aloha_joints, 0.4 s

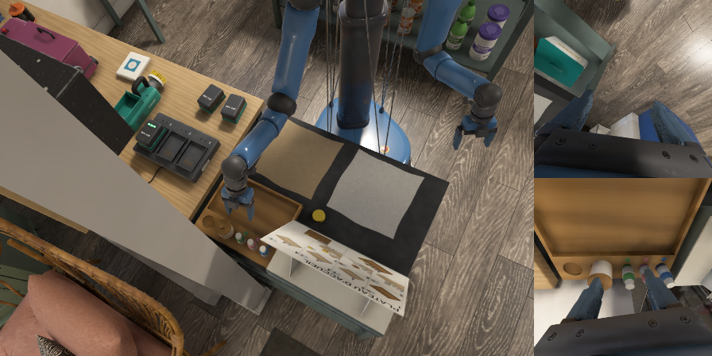R joints 29 33 81 3 -96 -7, 618 -497 993, 31 -11 -94, 35 94 0, 68. L joints 22 -8 125 6 -102 -20, 404 321 916, 26 0 -97, 0 100 0, 94. Torso joints 723. Base. Camera 1051 -235 2278, -39 -12 -91, 3 99 -14
[0.376, -0.143, 2.177, 0.097, -1.788, -0.341, 1.00, 0.501, 0.583, 1.419, 0.052, -1.669, -0.131, 0.72, 0.723, 0.000, 0.000, 0.000]

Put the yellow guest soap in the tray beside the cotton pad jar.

[0.377, -0.143, 2.176, 0.097, -1.787, -0.341, 1.00, 0.353, 0.401, 1.691, 0.007, -1.733, -0.004, 0.72, 0.723, 0.000, 0.000, 0.000]
